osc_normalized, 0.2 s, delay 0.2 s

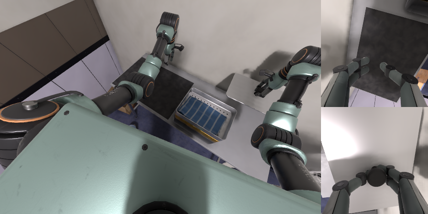R 632 -352 1027, 10 -2 -99, 97 -20 10, 12, tips 0 -14 143, 12 14 145, -12 15 145. L 679 193 1028, 14 0 -99, -99 0 -14, 24, tips 0 21 146, 12 -20 147, -12 -20 147. Base. Camera 115 23 1518, 42 17 -89, 37 -93 0

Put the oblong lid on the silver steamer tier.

[0.047, 0.289, 0.013, 0.005, -0.011, 0.008, 1.00, 0.000, 0.000, 0.000, 0.000, 0.000, 0.000, 0.000, 0.000, 0.000, 0.000, 0.002, 0.000, 0.000, 0.000, 0.000, 0.62, 0.000, 0.000, 0.000, 0.000, 0.000, 0.000, 0.000, 0.000, 0.000, 0.000, 0.000, 0.000]
